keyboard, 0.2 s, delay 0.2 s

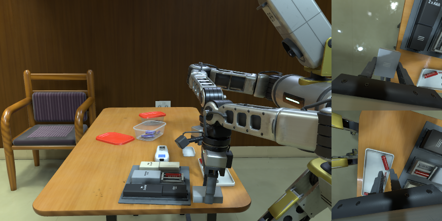R 137 378 875, 0 100 0, -89 0 -47, 18. L 106 375 683, -10 99 1, 5 0 100, 53. Base. Camera 438, 0 23 97, 100 0 0

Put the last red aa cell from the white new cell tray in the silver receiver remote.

R> s1 L> x10
